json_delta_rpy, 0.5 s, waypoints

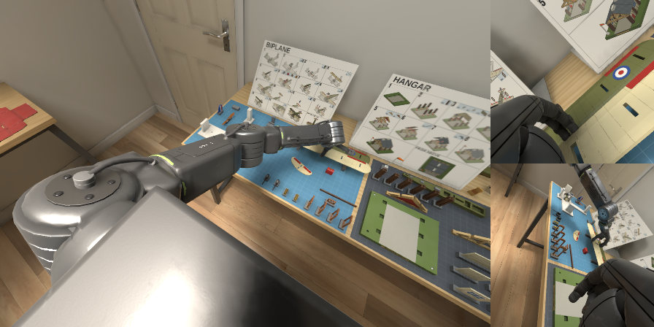R 300 -449 1043, 0 0 -100, 50 86 0, 28, tips 12 12 105, 13 67 105, 5 37 62, -9 34 55, -18 33 50. L 672 2 850, 1 0 -100, -100 0 -1, 49, tips 13 -7 105, 20 -69 105, 5 -69 105, -8 -34 49, -18 -34 44. Base. Head 32 56. Camera 113 36 1429, 47 30 -83, 54 -84 0

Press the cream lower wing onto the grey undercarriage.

{"right": {"position": {"x": -0.1, "y": -0.1, "z": 0.0}, "grip": 0.35, "thumb": {"thumb_x": 0.1, "thumb_y": -0.1, "thumb_z": 0.0}, "index": {"index_x": 0.3, "index_y": 0.1, "index_z": 0.0}, "middle": {"middle_x": 0.0, "middle_y": 0.0, "middle_z": 0.1}, "ring": {"ring_x": -0.1, "ring_y": 0.0, "ring_z": -0.1}, "little": {"little_x": 0.3, "little_y": 0.0, "little_z": 0.1}}, "left": {"position": {"x": 0.1, "y": -0.4, "z": 10.6}, "rotation": {"roll": 0.0, "pitch": 0.1, "yaw": 0.0}, "grip": 0.43, "thumb": {"thumb_x": 0.0, "thumb_y": -11.7, "thumb_z": 0.0}, "index": {"index_x": -0.5, "index_y": 6.3, "index_z": -0.6}, "middle": {"middle_x": -0.1, "middle_y": 6.3, "middle_z": -1.1}, "ring": {"ring_x": 0.0, "ring_y": -1.0, "ring_z": -1.8}, "little": {"little_x": 0.0, "little_y": -1.0, "little_z": -0.8}}, "base": {"forward": 0.0, "left": -0.1, "turn_left": 0.0}}
